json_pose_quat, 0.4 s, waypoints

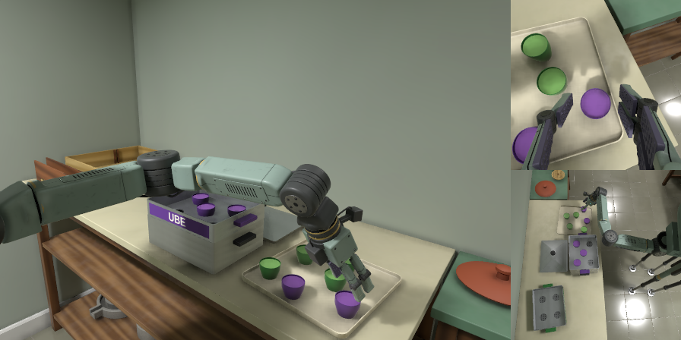R 813 -361 87, 51 -10 -86, -19 -98 0, 64. Base. Camera 265 -701 485, 63 73 -27, 77 -64 2
{"arm": {"position": [0.813, -0.361, 0.087], "rotation": [0.027, 0.959, -0.090, 0.266], "gripper": 0.064}, "base": [0.000, 0.000, 0.000]}

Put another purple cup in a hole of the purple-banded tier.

{"arm": {"position": [0.813, -0.360, 0.047]}}
